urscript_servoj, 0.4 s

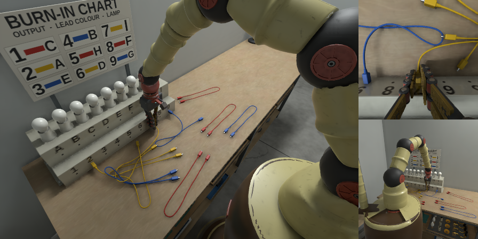R joints 21 37 30 75 0 36 -5, 639 -235 44, 2 -1 -100, 28 96 0, 12. Torso joints 221. Base. Camera 279 290 688, 28 -66 -70, -91 -41 2
servoj([0.3694, 0.6501, 0.5249, 1.3137, -0.0016, 0.6290, -0.0876])
rq_move(233)
set_torso([0.221])
set_base([0.000, 0.000, 0.0000])

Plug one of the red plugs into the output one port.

servoj([0.3692, 0.6495, 0.5253, 1.3147, -0.0024, 0.6297, -0.0864])
rq_move(207)
set_base([0.000, 0.000, 0.0002])
